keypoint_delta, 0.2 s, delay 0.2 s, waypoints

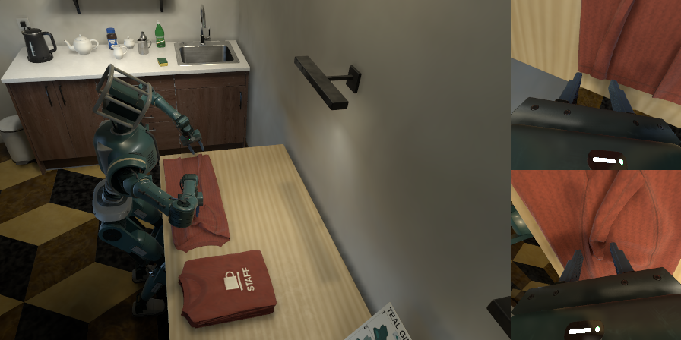R -242 1267 1223, -4 100 -2, 97 5 24, 50. L -271 1260 1736, 34 94 7, -91 35 -22, 50. Base. Camera 1318, 3 62 78, 100 -5 0

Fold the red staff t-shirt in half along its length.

R502484500496499500496501500 L502487500491500500493504500 B500500500
